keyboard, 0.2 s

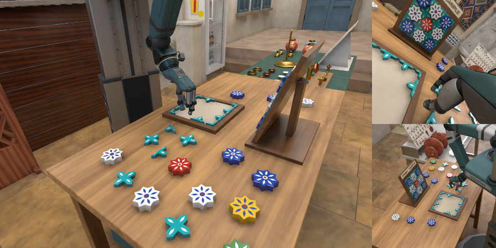R -12 324 675, 0 100 -2, 62 -2 -79, 16, tips 15 25 125, 15 68 126, 7 44 73. Base. Camera 392, -2 49 87, 100 4 0

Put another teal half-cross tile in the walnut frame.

> a40 r1 s17 i1 e11 l2
